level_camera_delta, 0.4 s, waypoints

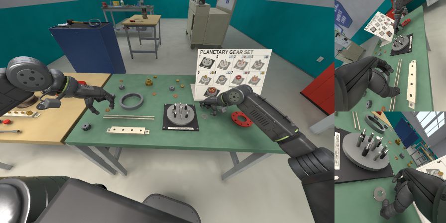R 217 455 417, 1 100 0, -61 0 79, 32, tips 13 9 91, 13 70 91, 5 37 62, -8 34 55, -18 33 50. L -245 313 300, 0 100 0, -77 0 -63, 40, tips 12 -13 105, 20 -66 106, 5 -66 105, -8 -34 55, -18 -32 50. Base. Head 16 47. Camera 494, 0 74 68, 100 0 0

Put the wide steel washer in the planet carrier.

R498541498500500500499t500500500i500500499m500500500r500500500l500500500 L500500500500500500501t500500500m500500500r500500500l500500500
